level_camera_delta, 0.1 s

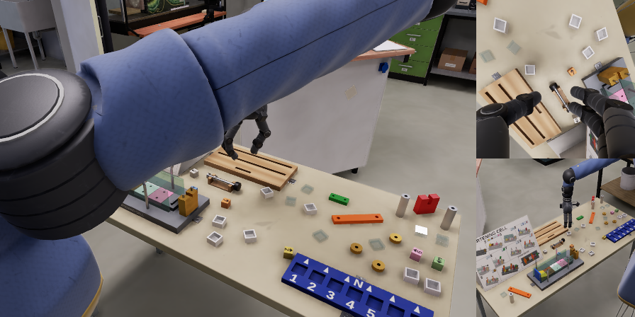R 26 554 934, -9 100 -3, -91 -9 -41, 49, tips 0 -37 177, 15 35 178, -15 35 178. Base. Camera 727, 1 53 85, 100 -2 0

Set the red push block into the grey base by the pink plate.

R564501491501483498501t500500500i500500500m500500500 B500500500
